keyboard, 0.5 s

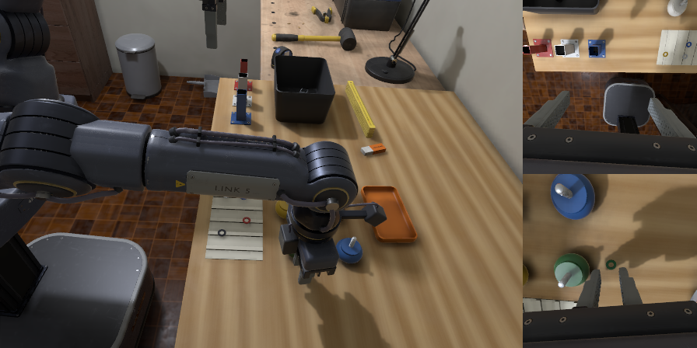R 104 521 302, 2 100 1, 17 0 -98, 25. L -73 298 722, 0 100 0, -7 0 -100, 110. Camera 551, 5 70 71, 100 -7 0

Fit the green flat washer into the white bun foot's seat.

R> d3 f15 s1
